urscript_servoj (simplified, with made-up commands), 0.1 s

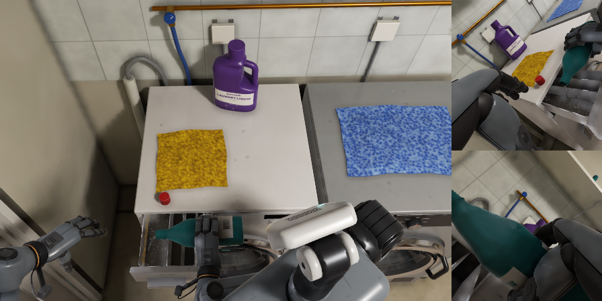R joints 0 4 -67 107 91 104 -109, 402 -7 31, 59 -51 -63, 56 -30 77, 62, tips 18 10 123, 27 88 125, 6 88 125, -16 89 121. L joints 89 101 -118 100 -17 49 82, 499 306 169, 6 -18 -98, -34 92 -19, 96, tips 17 13 122, 29 -106 123, 6 -107 125, -18 -107 121. Torso joints 686. Camera -17 211 1156, 46 -32 -83, -59 -81 -1
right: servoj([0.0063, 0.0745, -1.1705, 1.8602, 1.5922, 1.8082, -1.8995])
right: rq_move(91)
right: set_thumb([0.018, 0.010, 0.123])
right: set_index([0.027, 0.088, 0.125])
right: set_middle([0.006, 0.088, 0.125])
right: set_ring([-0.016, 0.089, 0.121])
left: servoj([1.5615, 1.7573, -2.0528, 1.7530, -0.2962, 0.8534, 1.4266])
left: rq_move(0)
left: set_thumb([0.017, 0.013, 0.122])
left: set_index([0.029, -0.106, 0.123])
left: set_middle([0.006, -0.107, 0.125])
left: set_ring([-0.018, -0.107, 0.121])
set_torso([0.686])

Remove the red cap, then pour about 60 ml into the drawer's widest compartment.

right: servoj([0.0053, 0.0743, -1.1714, 1.8625, 1.5910, 1.8089, -1.9010])
right: rq_move(130)
right: set_thumb([0.019, 0.039, 0.119])
right: set_index([0.025, 0.066, 0.123])
right: set_middle([0.006, 0.076, 0.123])
right: set_ring([-0.020, 0.085, 0.121])
left: servoj([1.5616, 1.7586, -2.0529, 1.7542, -0.2967, 0.8532, 1.4264])
left: set_index([0.029, -0.106, 0.124])
